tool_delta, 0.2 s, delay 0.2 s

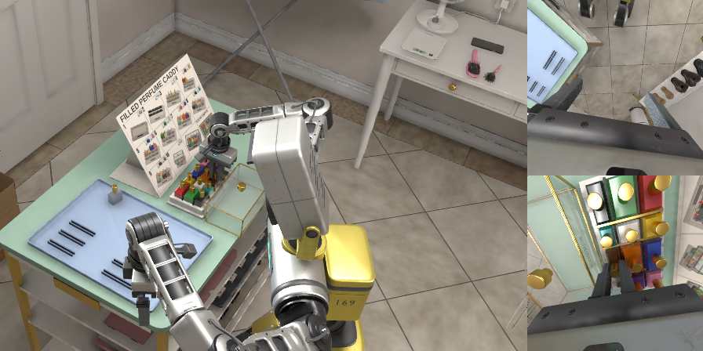R 10 1374 1430, 1 100 1, -90 0 43, 15. L -116 1099 761, 0 100 0, 4 0 -100, 110. Base. Camera 2207, 8 69 72, 99 -12 0

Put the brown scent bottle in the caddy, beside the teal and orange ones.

R500500503500500500515 L500500500 B500500500
